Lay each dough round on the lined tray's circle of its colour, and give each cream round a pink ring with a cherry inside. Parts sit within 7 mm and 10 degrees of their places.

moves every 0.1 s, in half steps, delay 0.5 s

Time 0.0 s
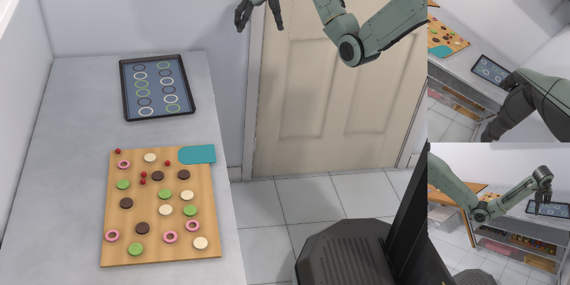C542 R537688611500600500400500497115t519487648i527625649m505626650r484626645e604674552

hold
R500504500
R500514500e500514500
R500526500e500528500
R500538500e500538500
R500546500e501542498
R500550500e501544496
R500542500e501542498
R500538500e500540500
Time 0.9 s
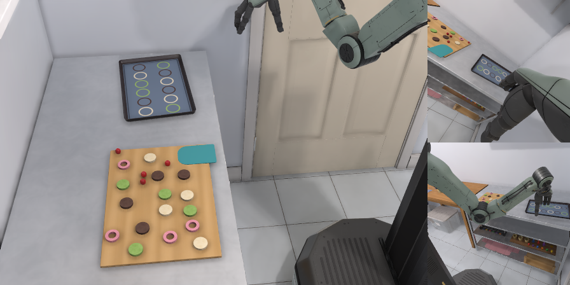C542 R537691611500600500400500497115t519487648i527625649m505626650r484626645e604677552

R500538500e500540500
R500540500e500540500
R500538500e500540500
R500540498e500540500
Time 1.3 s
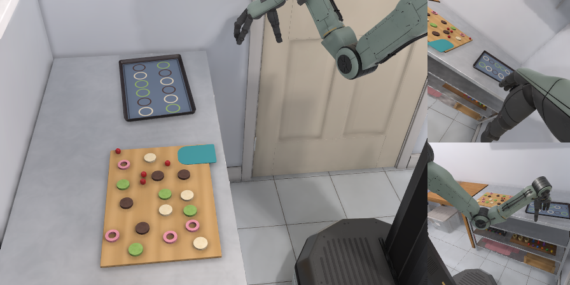C542 R537702611500600500400500497115t519487648i527625649m505626650r484626645e604686552

R500538498e500540500
R500538500e500540500
R500538500e500540500
R502540500e500540500
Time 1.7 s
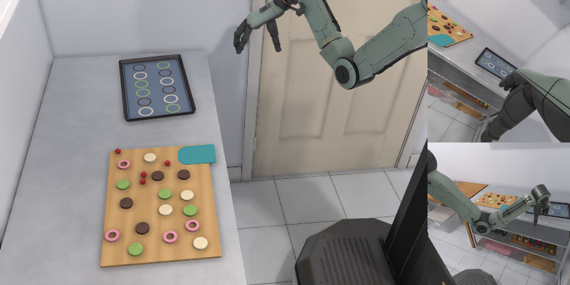C542 R537711611500600500400500497115t519487648i527625649m505626650r484626645e604695552

R500534500e499538502
R500522500e497532505
R500508500
hold
